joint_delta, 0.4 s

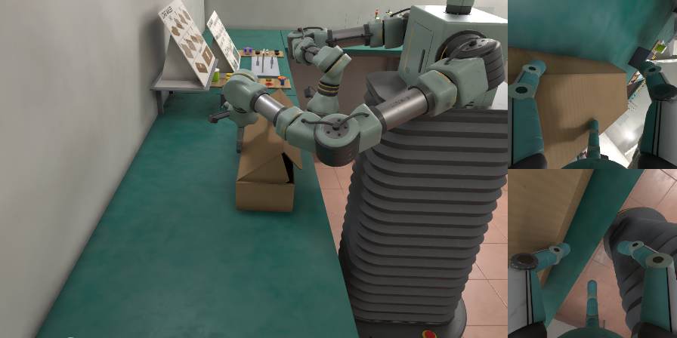R joints 79 12 -90 123 -147 119 70, 358 9 901, 12 0 -99, -99 0 -12, 82, tips 0 -46 146, 43 25 146, -44 25 147. L joints 64 24 -58 78 -111 86 -20, 578 9 939, 0 -69 -72, 79 -44 43, 142, tips 0 81 146, 72 -39 146, -69 -35 148. Torso joints 371. Base. Camera 517 1128 1436, 2 -86 -50, -100 -4 2

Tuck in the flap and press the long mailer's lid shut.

R511509489464487473478509t500487500i500500500m500500500 L487509512510511491495500t500500500i496496501m497488497 B500500500
